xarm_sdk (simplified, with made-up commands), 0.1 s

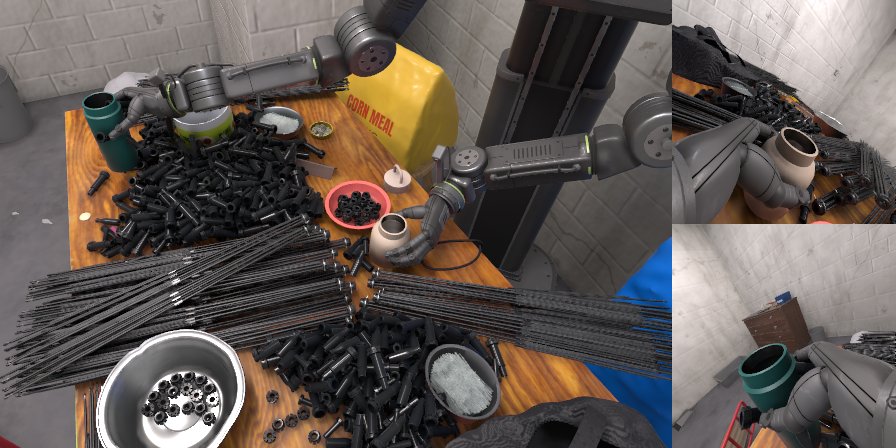R 383 -736 151, 77 -48 -43, -53 -85 0, 53, tips 13 6 104, 17 71 105, 3 72 105, -11 71 102, -23 64 91. L 357 -199 51, 47 -81 -35, -87 -50 0, 59, tips 14 -5 105, 18 -76 105, 3 -77 105, -11 -77 102, -23 -74 92. Camera 872 -88 703, -60 -24 -76, -38 92 1
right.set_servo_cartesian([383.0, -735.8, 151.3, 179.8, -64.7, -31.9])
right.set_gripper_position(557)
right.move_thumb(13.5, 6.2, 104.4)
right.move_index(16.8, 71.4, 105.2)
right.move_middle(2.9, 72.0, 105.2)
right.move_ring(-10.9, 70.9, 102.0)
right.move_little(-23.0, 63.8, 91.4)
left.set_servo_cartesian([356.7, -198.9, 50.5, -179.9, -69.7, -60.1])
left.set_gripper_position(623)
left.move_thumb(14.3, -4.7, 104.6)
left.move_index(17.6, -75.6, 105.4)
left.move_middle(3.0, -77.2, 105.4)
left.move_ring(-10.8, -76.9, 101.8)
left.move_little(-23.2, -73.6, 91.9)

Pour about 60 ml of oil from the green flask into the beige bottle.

right.set_servo_cartesian([384.6, -728.2, 198.3, 178.0, -65.2, -28.8])
right.set_gripper_position(402)
right.move_thumb(17.6, 56.0, 85.5)
right.move_index(16.7, 40.8, 98.2)
right.move_middle(4.1, 54.1, 101.2)
right.move_ring(-10.4, 64.0, 102.0)
right.move_little(-23.0, 63.6, 91.4)
left.set_servo_cartesian([356.3, -198.8, 49.8, -180.7, -69.8, -59.4])
left.set_gripper_position(465)
left.move_thumb(15.4, -52.8, 89.6)
left.move_index(16.7, -49.0, 102.5)
left.move_middle(3.4, -61.2, 103.4)
left.move_ring(-9.8, -68.6, 101.9)
left.move_little(-22.9, -71.2, 92.6)
